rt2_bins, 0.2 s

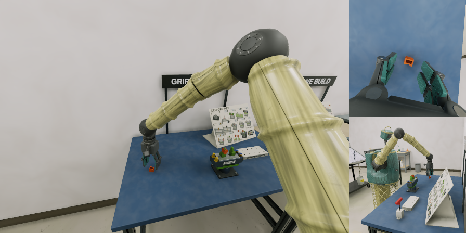R 658 111 56, 0 -1 -100, 32 95 -1, 62. Base. Camera 143 -3 560, 92 -3 -39, -3 -100 0

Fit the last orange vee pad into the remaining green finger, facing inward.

0 126 131 112 128 128 128 163 128 128 128
